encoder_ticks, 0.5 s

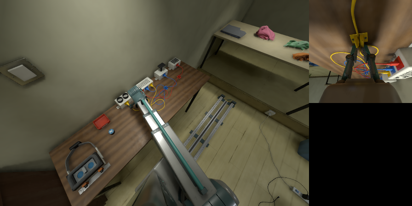R joints -76 86 79 79 -17 -83 83, 271 590 19, 29 -3 -96, 11 99 0, 18. Torso joints 593. Base. Camera 4 218 768, 37 37 -85, 70 -71 0
1189,3023,79,79,1853,1099,2997,18,593,0,0,2048

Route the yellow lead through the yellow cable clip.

1189,3033,79,79,1855,1089,2992,18,593,0,0,2048
